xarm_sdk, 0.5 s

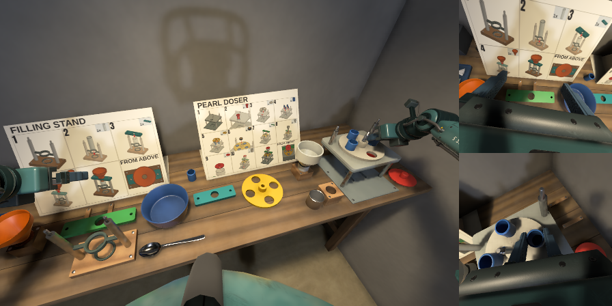R 612 -604 149, 65 -5 -76, -10 -100 -1, 32. L 451 382 225, 70 4 -71, 5 -100 -1, 110. Base. Camera 113 -8 577, 74 -7 -67, -10 -99 0
right.set_servo_cartesian([611.9, -604.4, 149.4, -179.2, -40.8, -6.0])
right.set_gripper_position(244)
left.set_servo_cartesian([451.1, 381.8, 224.9, -179.3, -44.5, 2.4])
left.set_gripper_position(850)
base.move(0.0, 0.0, 0.0)

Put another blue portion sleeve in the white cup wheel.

right.set_servo_cartesian([611.8, -604.3, 149.7, -179.2, -40.8, -6.0])
right.set_gripper_position(345)
left.set_servo_cartesian([451.1, 381.8, 225.0, -179.3, -44.5, 2.4])
base.move(0.1, -0.2, 0.0)
